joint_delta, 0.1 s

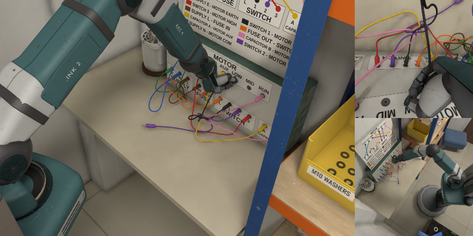R joints 24 53 93 -7 -133, 672 -311 982, 59 -74 -32, 23 54 -81, 0, tips 20 40 104, 20 50 106, 6 46 61. Torso joints 759. Base. Camera -255 -394 1717, 69 19 -70, 28 -96 1

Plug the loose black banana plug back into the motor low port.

R501516456522500500t501516491i503485490m500499501 B500500500
